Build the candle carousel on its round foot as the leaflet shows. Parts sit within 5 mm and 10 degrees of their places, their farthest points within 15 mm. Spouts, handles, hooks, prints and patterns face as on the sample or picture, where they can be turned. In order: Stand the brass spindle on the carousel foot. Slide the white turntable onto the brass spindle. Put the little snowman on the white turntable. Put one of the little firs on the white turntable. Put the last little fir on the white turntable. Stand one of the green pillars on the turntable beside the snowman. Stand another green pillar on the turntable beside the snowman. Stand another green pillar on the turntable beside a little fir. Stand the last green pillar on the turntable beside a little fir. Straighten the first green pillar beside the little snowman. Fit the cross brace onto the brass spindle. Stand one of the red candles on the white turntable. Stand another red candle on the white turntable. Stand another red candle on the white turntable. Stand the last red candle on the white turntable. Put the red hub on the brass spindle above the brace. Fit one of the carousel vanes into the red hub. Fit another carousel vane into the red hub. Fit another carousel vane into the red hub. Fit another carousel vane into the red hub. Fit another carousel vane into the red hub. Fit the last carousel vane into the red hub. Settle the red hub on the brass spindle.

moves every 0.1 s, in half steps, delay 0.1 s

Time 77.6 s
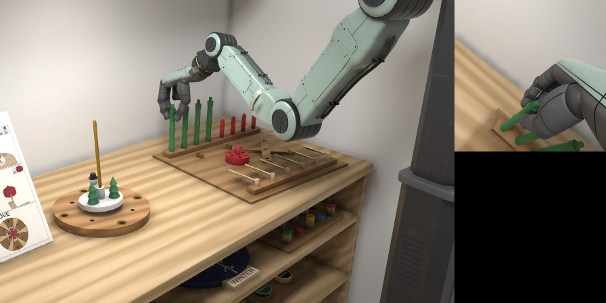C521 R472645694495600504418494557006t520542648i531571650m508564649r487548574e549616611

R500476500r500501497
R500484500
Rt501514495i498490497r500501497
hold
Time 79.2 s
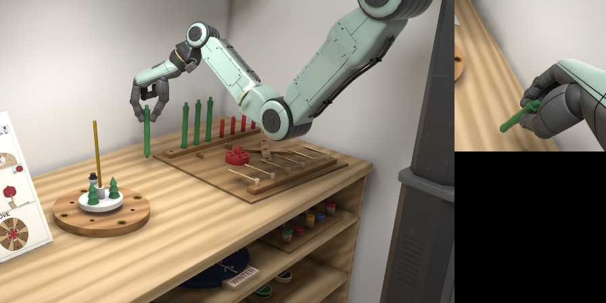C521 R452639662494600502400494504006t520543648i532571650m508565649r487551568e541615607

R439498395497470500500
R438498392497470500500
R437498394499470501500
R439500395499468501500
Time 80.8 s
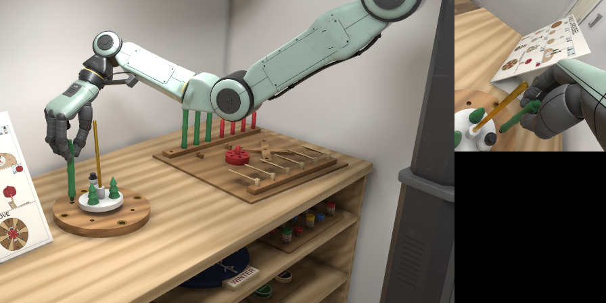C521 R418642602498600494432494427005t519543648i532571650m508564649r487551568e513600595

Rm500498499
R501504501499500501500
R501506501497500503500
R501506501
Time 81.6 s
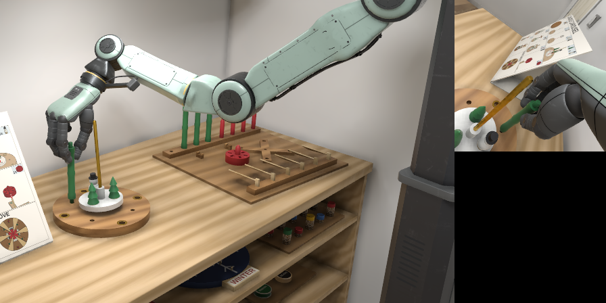C521 R418644602497600492432492427005t519543648i531571649m508565649r487551568e513600596

R500508500t503513496i497488496
Rt503515495i497487496m500496499
R500508500t503517494i497486495
Rt503518494i497485495m500495498
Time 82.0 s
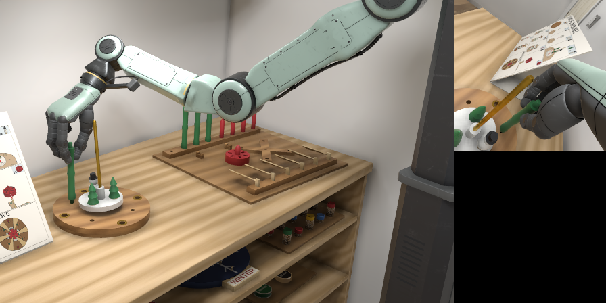C521 R418644602496600492433492427005t519543648i531571650m508564649r487551568e513600596

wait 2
R501500499
R500492497
R499490499t503516495i497487495m500497499
Rt503515495
hold
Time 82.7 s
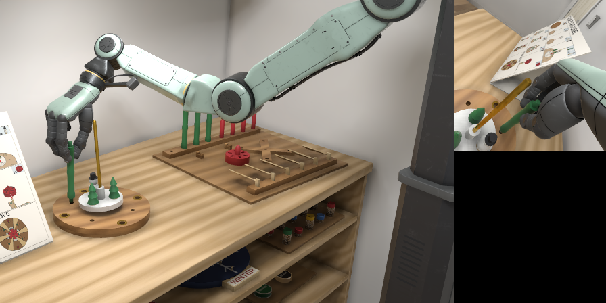C521 R418642602497600492432492427005t519543648i531571650m508564649r487551568e513600596

Rt503512496i497488495m500499499
hold
R501502501i498488496m500499500
hold
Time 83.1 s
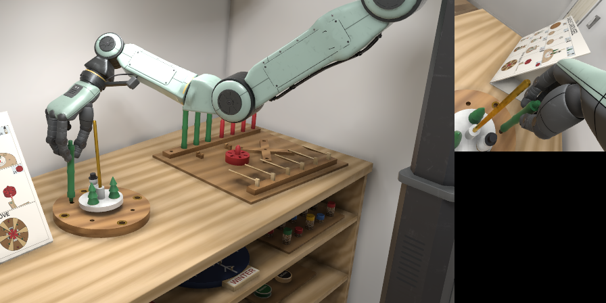C521 R418642602497600492432492427006t520543648i530571650m507564648r487551568e513600596

R501502501
R501504501
hold
R500506500
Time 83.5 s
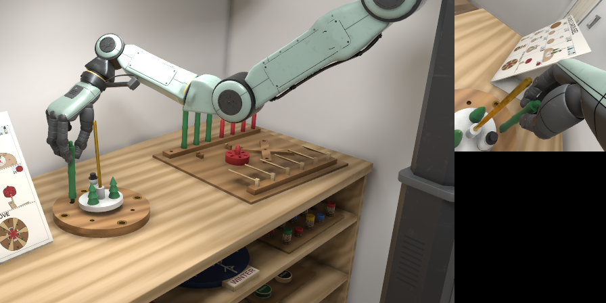C521 R418643602497600492432492427006t520543648i531571650m507564649r487551568e514601596

R500508500
R500508500
Rt502514495i497487495
Rt502517494i497485494m500497498
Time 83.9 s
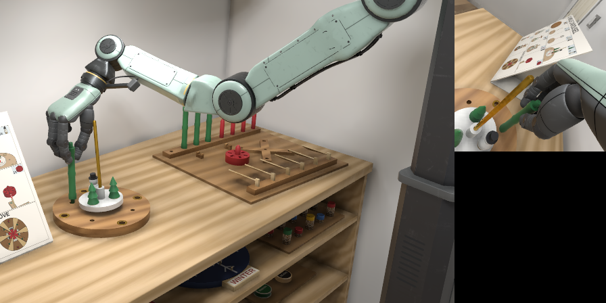C521 R418644602496600492432492427005t520543648i531571650m507564649r487551568e514600596

Rt502519494i497484494m500496498
R501508499
Rt503521492i496484493m500496498
R501514499t503523492i496483493m500495498
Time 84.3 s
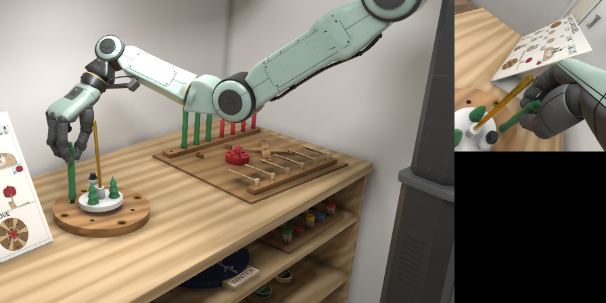C521 R418644602496600492432492427005t520543648i532571650m507564649r487551568e514601596

R500522500499500499500t504523491i496482493
R500528500
R501536501
R503540500t503523491i497486495m500491495
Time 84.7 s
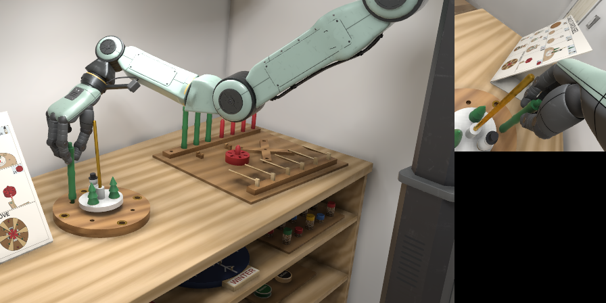C521 R418645602496600492432491427003t519545647i531572650m507562648r487551568e514600596

R499528499m500495497
R501514496i497483494m500499500
R504506493t503520492i496481493
hold
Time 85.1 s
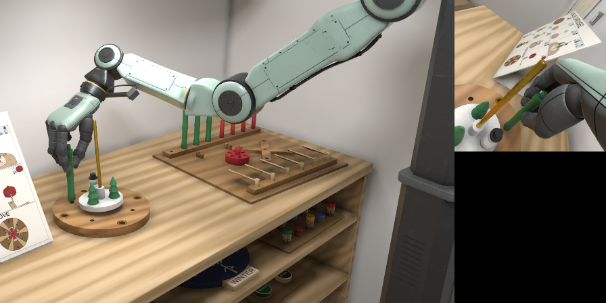C521 R418649602497600492432492427000t519547646i532575651m507558646r487551568e514601595

Rt504521492i496479493m500498500
hold
hold
R501502499t503516494i496483494m500499499
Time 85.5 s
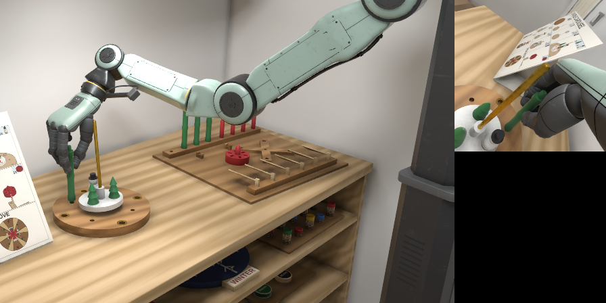C521 R418649601497600492432492427000t519548647i532575651m507558646r487551568e514601595

R501500499t501505498i499494498
R500500500t500499500i500501500m500501500
R500496500
R500482497t500499500m500501500
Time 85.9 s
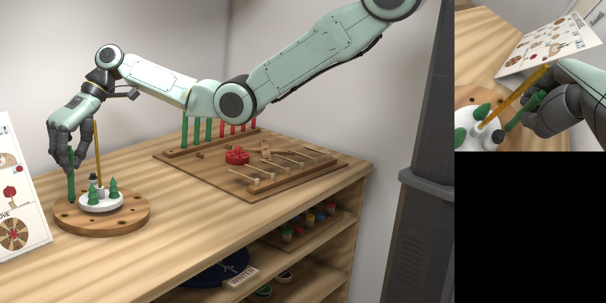C521 R418649601497600492432492427003t519546647i533577651m507558646r487551568e514602595

R498468493i499500499m500502500
R500460492t500498499i499502499m500504500
R500458492t500493500i499505499m500512502r500499503
R500460492t500490501i499504499m501516503r500498507
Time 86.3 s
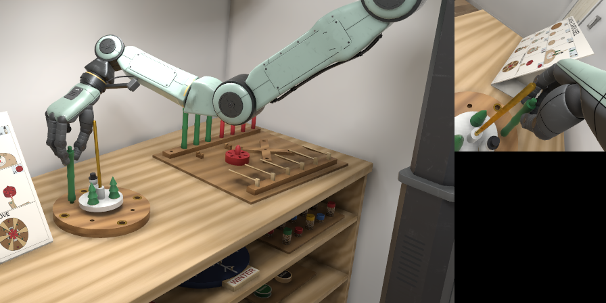C521 R418641599497600492432492427010t519542646i532579650m507564647r487551568e514601595

R498464493t500492502i499500500m501515503r500497508
R500478497t500497502i499497500m501507502r500499507
Ri500496500m500501501r500500505
R500500500r500500503
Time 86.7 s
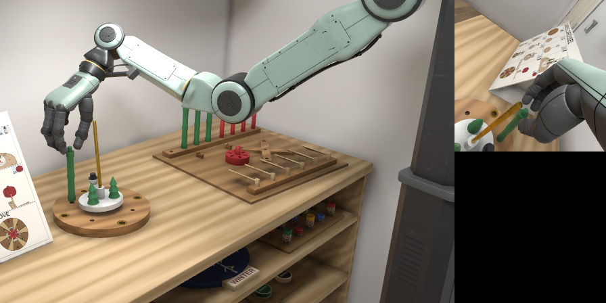C521 R418636599497600492432492427023t519535649i531578650m508577650r487549578e513600594

Rr500500502
Rt500503500i500498500m500498500
Rt500506500i500495500m500495500
Rt500506500i500494500m500495500
Rt500506500i500494500m500495500
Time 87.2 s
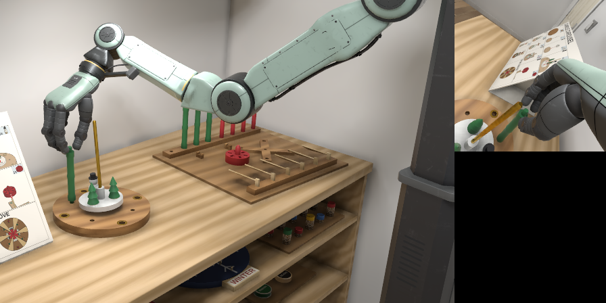C521 R418636598497600492432492427015t519539649i531574650m508573650r487549580e513600595

Rt500505500i500494500m500495500
Rt500505500i500494500m500495500
Rt500505500i500499500m500495500
Rt500502500m500495500
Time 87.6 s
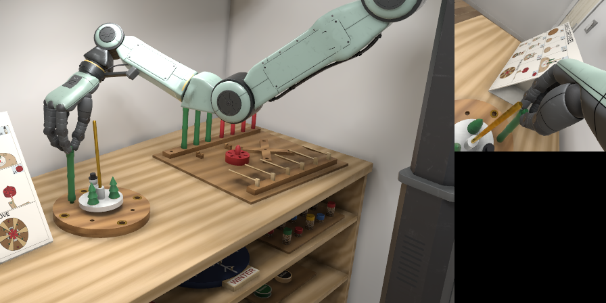C521 R418636598497600492432492427003t519545649i531568651m508567650r487549580e513600595

Rt500504498i499496498m500499499
Rt501507497i498492498m500499498r500500498
Rt501508497i498492498m500499498r500500496
hold
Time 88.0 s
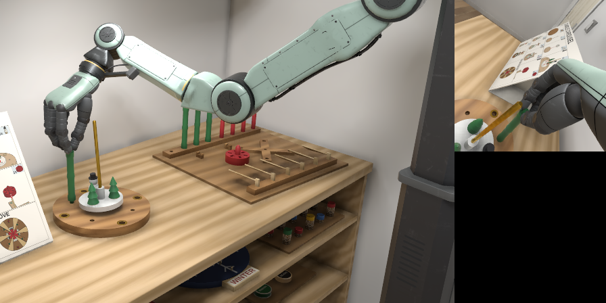C521 R418636598497600492432492427000t519547648i531568651m508564649r487549578e513600595

Rr500500497
Rm500499500r500500497
R500498503t502508498r500500497
R501500511r500500497
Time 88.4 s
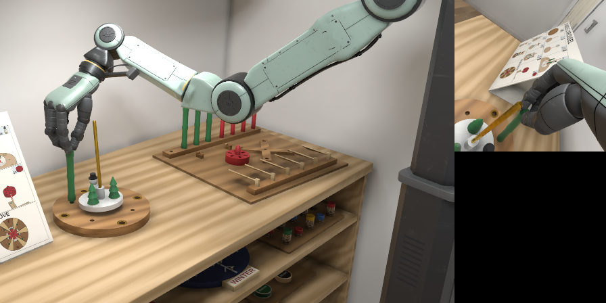C521 R418636599497600492432492427000t518547648i531567651m508563648r487549574e513600595

R501502520i499493498r500501497
R502512515m500499500r500501497
R502522504t502508497i499492497r500501497
R501530499t503509497
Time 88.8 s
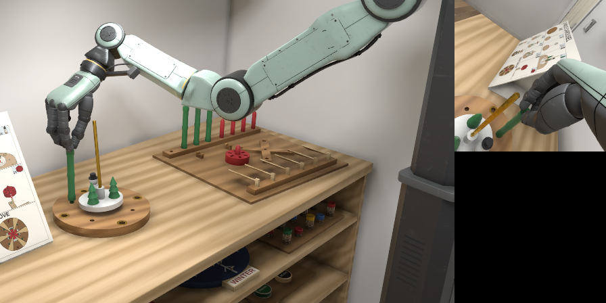C521 R418636602496600492432491427000t518548648i531567651m508562648r487550570e513599596

R501534499t503510497m500499500r500501498
R501536499r500502499
R501534499
hold
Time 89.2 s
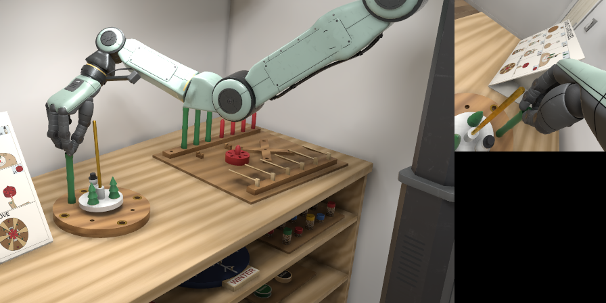C521 R418639601496600492433491427000t518551647i532566650m508559646r487551568e513600596

R501528499
hold
hold
R501514499
R501502499
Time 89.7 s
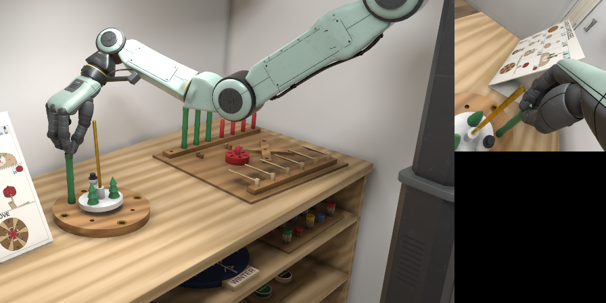C521 R418639601496600492432491427000t519551647i532566650m508560646r487552568e513600596

R500500500
hold
hold
R506502503
